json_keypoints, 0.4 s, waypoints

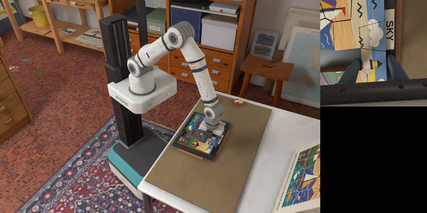R 566 21 44, 0 1 -100, 96 30 0, 56. Base. Camera 1089 -761 1078, -58 50 -65, 68 73 -4
{"arm": {"points": [565.7, 19.9, 163.7, 529.3, 9.8, 43.6, 602.2, 32.4, 43.8]}, "base": [0.0, 0.0, 0.000]}

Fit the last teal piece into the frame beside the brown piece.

{"arm": {"points": [562.3, 25.0, 189.9, 525.7, 14.4, 69.9, 598.6, 37.2, 70.0]}, "base": [0.7, 0.0, 0.000]}
